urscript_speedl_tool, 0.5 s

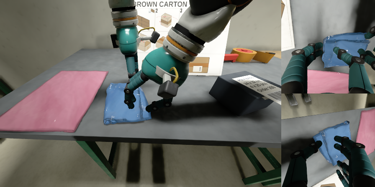R 2 192 182, -40 91 5, -91 -41 11, 31, tips 0 -25 145, 12 24 147, -12 23 147. L -24 177 291, 7 100 1, 7 0 -100, 27, tips 0 22 145, 12 -22 147, -12 -22 146. Base. Head -7 40. Camera 235, 0 65 76, 100 0 0

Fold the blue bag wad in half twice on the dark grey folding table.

speedl(in_tool([-0.007, -0.006, 0.021, 0.00, 0.00, 0.00]), a=5) # right
rq_move(192) # right
set_thumb([0.000, 0.000, 0.000]) # right
set_index([0.000, 0.000, 0.000]) # right
set_middle([0.000, 0.000, 0.000]) # right
speedl(in_tool([-0.005, -0.006, 0.025, -0.01, -0.15, 0.04]), a=5) # left
rq_move(205) # left
set_thumb([0.000, 0.005, 0.002]) # left
set_index([0.000, -0.004, 0.002]) # left
set_middle([0.000, -0.001, 0.002]) # left
set_base([0.000, 0.000, 0.000])
set_head([0.00, 0.00])
